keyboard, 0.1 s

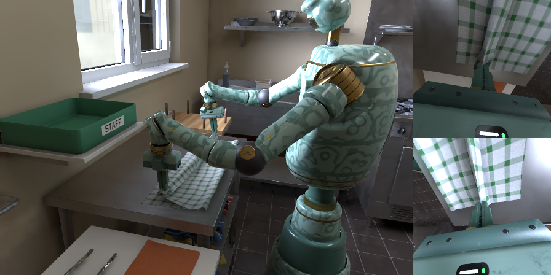R 55 484 1443, 16 99 -5, -96 17 24, 3. L -127 480 853, 3 100 0, 97 -3 -25, 2. Base. Camera 1413, 1 34 94, 100 -3 0

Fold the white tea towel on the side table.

R> a4 f5 w1 l1 z3 L> a4 f6 w1 x2
